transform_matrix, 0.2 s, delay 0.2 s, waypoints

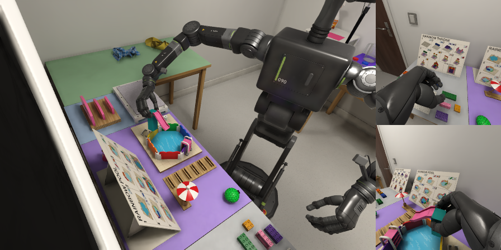R 402 -475 190, 23 68 -70, 95 -3 30, 29, tips 15 23 124, 21 67 125, 4 67 126, -12 65 122, -27 64 109. L 488 241 264, 17 -62 -77, -97 -26 0, 18, tips 15 -30 125, 21 -63 125, 4 -63 126, -12 -63 122, -27 -65 109. Base. Camera 965 69 884, -61 -38 -70, -58 81 8
right matrix: -0.183 0.955 0.233 0.402 0.733 -0.026 0.680 -0.475 0.655 0.296 -0.695 0.190; gripper: 0.029; thumb: 0.015 0.023 0.124; index: 0.021 0.067 0.125; middle: 0.004 0.067 0.126; ring: -0.012 0.065 0.122; little: -0.027 0.064 0.109
left matrix: 0.197 -0.966 0.165 0.488 -0.740 -0.257 -0.622 0.241 0.643 0.000 -0.766 0.264; gripper: 0.018; thumb: 0.015 -0.030 0.125; index: 0.021 -0.063 0.125; middle: 0.004 -0.063 0.126; ring: -0.012 -0.063 0.122; little: -0.027 -0.065 0.109
base: 0.000 0.000 0.000

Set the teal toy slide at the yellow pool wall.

right matrix: -0.292 0.943 0.160 0.399 0.705 0.099 0.703 -0.517 0.647 0.318 -0.693 0.174; gripper: 0.014; thumb: 0.015 0.043 0.119; index: 0.021 0.057 0.122; middle: 0.004 0.063 0.125; ring: -0.012 0.061 0.121
left matrix: 0.189 -0.969 0.160 0.487 -0.744 -0.247 -0.621 0.241 0.641 -0.002 -0.767 0.264; gripper: 0.017; middle: 0.003 -0.063 0.126; ring: -0.012 -0.064 0.122
